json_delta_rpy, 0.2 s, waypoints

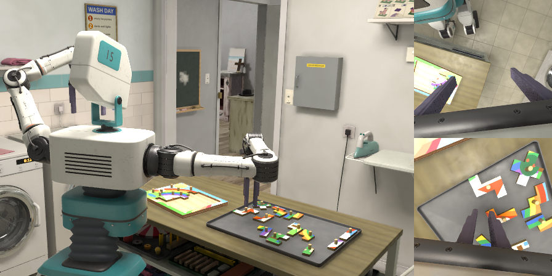R 370 -467 74, 0 1 -100, 48 -88 -1, 26. L 356 236 406, 0 0 -100, 0 100 0, 128. Base. Camera -1274 -708 697, 95 25 -21, 26 -97 2

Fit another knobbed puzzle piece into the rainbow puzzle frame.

{"right": {"position": {"x": -13.6, "y": -50.1, "z": 0.0}, "rotation": {"roll": -0.4, "pitch": -0.1, "yaw": -0.2}}, "left": {"position": {"x": -0.1, "y": 0.0, "z": 0.0}, "rotation": {"roll": 0.1, "pitch": 0.0, "yaw": 0.0}}, "base": {"forward": 0.1, "left": 0.0, "turn_left": 0.0}}
